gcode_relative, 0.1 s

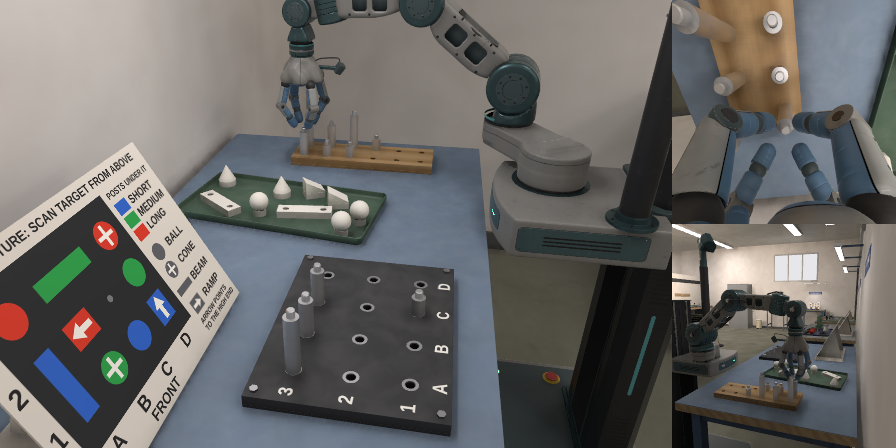R 639 -201 115, 0 0 -100, 79 62 0, 33, tips 0 -26 158, 26 0 158, 0 26 158, -27 0 158. Base. Camera 296 1174 571, 16 -87 -47, -98 -19 0

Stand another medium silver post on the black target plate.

G91 G1 X-0.2 Y1.6 Z-4.3 A0.0 B0.0 C0.0 S32.9
